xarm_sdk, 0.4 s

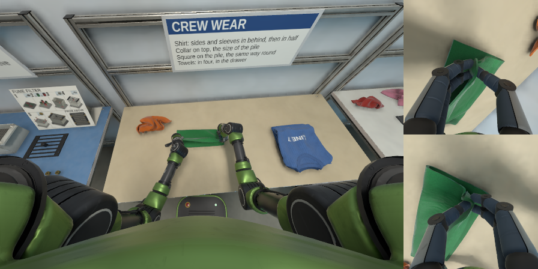R 557 -140 841, 0 0 -100, -83 -55 0, 0, tips 0 -8 145, 12 8 146, -12 7 146. L 537 159 840, 40 4 -92, 84 38 38, 0, tips 0 10 144, 12 -3 145, -12 -2 145. Base. Head 0 60. Camera 99 0 1703, 49 0 -87, 0 -100 0
right.set_servo_cartesian([557.4, -140.0, 840.6, -179.8, 0.0, -56.3])
right.set_gripper_position(0)
right.move_thumb(0.0, -7.9, 144.6)
right.move_index(11.5, 8.0, 146.1)
right.move_middle(-11.5, 7.0, 146.0)
left.set_servo_cartesian([537.3, 158.8, 839.8, 157.4, 6.9, 111.7])
left.set_gripper_position(0)
left.move_thumb(0.0, 10.0, 143.7)
left.move_index(11.5, -2.6, 145.5)
left.move_middle(-11.5, -1.7, 145.4)
base.move(0.0, 0.0, 0.0)
head.move(0.0, 60.2)

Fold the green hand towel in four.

right.set_servo_cartesian([548.9, -141.2, 827.2, -179.8, 0.0, -56.4])
right.move_thumb(0.0, 24.1, 122.8)
right.move_index(11.5, -18.5, 131.5)
right.move_middle(-11.5, -19.2, 131.7)
left.set_servo_cartesian([528.4, 158.3, 826.3, 156.3, 7.2, 111.4])
left.move_thumb(0.0, -20.8, 123.3)
left.move_index(11.5, 21.4, 130.7)
left.move_middle(-11.5, 21.8, 130.8)
base.move(-0.1, 0.2, 0.0)
